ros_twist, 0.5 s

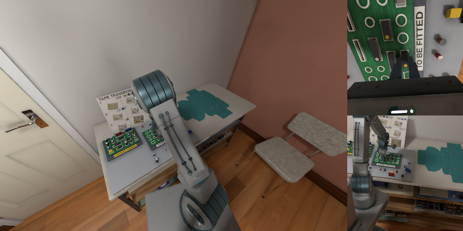R 498 92 54, 0 0 -100, -95 -30 0, 14. Base. Camera 3 128 727, 70 -20 -69, -27 -96 0

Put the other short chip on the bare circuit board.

twist: {linear: {x: 0.000, y: -0.002, z: -0.037}, angular: {x: 0.01, y: -0.02, z: -0.01}}
gripper: {position: 0.000}
cmd_vel: {linear: {x: 0.000, y: 0.000}, angular: {z: 0.000}}
